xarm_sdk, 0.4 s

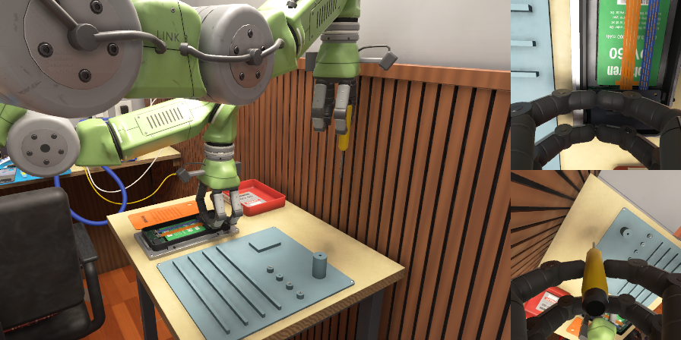R 627 -86 1061, 0 0 -100, -89 -46 0, 11, tips 19 -14 130, 18 13 131, -18 6 130, -18 -6 130. L 515 116 842, -7 1 -100, 14 99 0, 0, tips 18 7 130, 18 -6 130, -18 -8 130, -18 8 130. Base. Camera 116 -478 1218, 61 72 -34, 76 -65 0
right.set_servo_cartesian([627.1, -86.2, 1061.3, 179.8, 0.0, -62.7])
right.set_gripper_position(74)
right.move_thumb(18.7, -14.3, 130.4)
right.move_index(18.4, 12.7, 130.9)
right.move_middle(-18.4, 6.0, 129.7)
right.move_ring(-18.4, -5.6, 129.7)
left.set_servo_cartesian([515.2, 115.9, 841.6, -179.9, -4.0, 172.2])
left.set_gripper_position(0)
left.move_thumb(18.2, 6.9, 130.0)
left.move_index(18.4, -6.4, 129.6)
left.move_middle(-18.4, -7.7, 130.4)
left.move_ring(-18.4, 8.2, 130.5)
base.move(0.0, 0.0, 0.0)

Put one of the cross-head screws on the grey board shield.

right.set_servo_cartesian([627.1, -86.1, 1061.3, 179.9, 0.0, -62.7])
right.set_gripper_position(0)
right.move_thumb(18.2, -5.8, 126.3)
right.move_index(25.4, -1.3, 122.9)
right.move_middle(-18.4, -5.4, 122.2)
right.move_ring(-18.4, 5.8, 122.2)
left.set_servo_cartesian([515.1, 116.5, 845.5, -180.0, -4.0, 172.2])
left.move_thumb(18.2, 6.6, 129.2)
left.move_index(18.4, -4.7, 128.4)
left.move_middle(-18.4, -3.9, 128.7)
left.move_ring(-18.4, 4.4, 128.6)
base.move(-0.1, -0.1, 0.0)
